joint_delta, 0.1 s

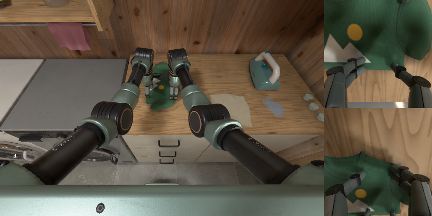R joints 49 -18 43 -11 -94 -165, 632 -64 908, 0 0 -100, -100 4 0, 56, tips 0 -37 145, 12 36 147, -12 36 147. L joints 51 -16 41 -10 -93 10, 638 74 909, 0 0 -100, -100 4 0, 56, tips 0 37 146, 12 -36 147, -12 -36 146. Torso joints 782. Base. Head 0 57. Camera 125 0 1530, 54 0 -84, 0 -100 0

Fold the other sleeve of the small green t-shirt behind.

R501501493501507501501t500500500i500500500m500500500 L506501484503511499501t500501500i500500500m500500500 B500500500 E500499
